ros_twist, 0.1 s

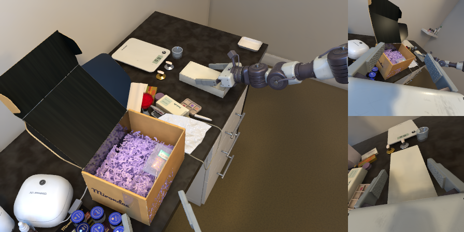R 655 -541 44, 92 -4 -38, -6 -100 -4, 104. L 460 162 326, 72 -69 -7, -66 -72 21, 104. Camera 308 371 890, 31 -58 -75, -88 -48 0

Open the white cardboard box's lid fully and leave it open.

right_twist: {linear: {x: 0.002, y: -0.009, z: -0.003}, angular: {x: 0.07, y: -0.03, z: 0.00}}
right_gripper: {position: 0.089}
left_twist: {linear: {x: 0.000, y: 0.000, z: 0.000}, angular: {x: 0.00, y: 0.00, z: 0.00}}
left_gripper: {position: 0.104}
